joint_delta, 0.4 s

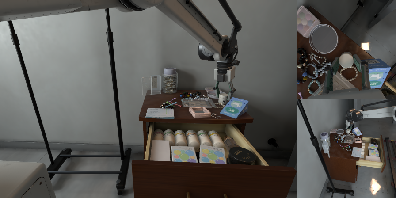R joints 41 79 111 0 75 0, 774 -650 171, 19 -17 -97, -66 -75 0, 44. Torso joints 94. Base. Camera 0 -345 441, 93 10 -35, 9 -100 -3

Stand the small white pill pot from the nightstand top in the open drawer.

R502439509502500493491 B500500500
